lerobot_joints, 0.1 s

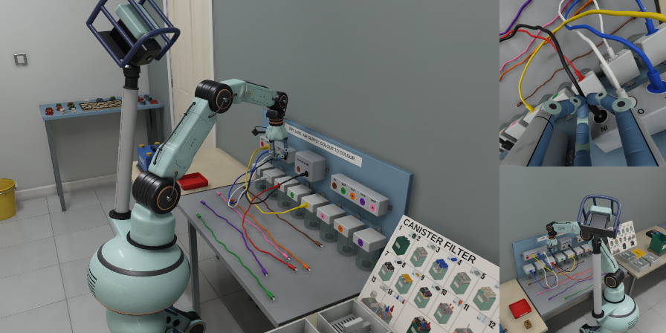R joints -18 27 71 -4 69 -5, 544 174 235, 5 1 -100, 92 40 5, 0, tips 0 -4 146, 11 8 145, -6 3 145. Torso joints 215. Base. Camera -397 -1257 871, 46 81 -37, 87 -49 0
{"j1.pos": -18.2, "j2.pos": 27.0, "j3.pos": 71.3, "j4.pos": -3.7, "j5.pos": 69.4, "j6.pos": -4.6, "grip.pos": 0, "thumb_x.pos": 0.0, "thumb_y.pos": -3.5, "thumb_z.pos": 146.3, "index_x.pos": 10.6, "index_y.pos": 8.5, "index_z.pos": 145.5, "middle_x.pos": -6.1, "middle_y.pos": 3.5, "middle_z.pos": 144.9, "t1.pos": 215.1, "forward.pos": 0.0, "left.pos": 0.0, "turn_left.pos": 0.0}

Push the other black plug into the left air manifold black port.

{"j1.pos": -18.0, "j2.pos": 28.1, "j3.pos": 69.2, "j4.pos": -3.7, "j5.pos": 70.2, "j6.pos": -4.7, "grip.pos": 30, "thumb_x.pos": 0.0, "thumb_y.pos": 29.0, "thumb_z.pos": 119.3, "index_x.pos": -24.9, "index_y.pos": -14.6, "index_z.pos": 109.5, "middle_x.pos": 29.3, "middle_y.pos": -17.1, "middle_z.pos": 106.9, "t1.pos": 215.1, "forward.pos": 0.2, "left.pos": 0.0, "turn_left.pos": 0.0}
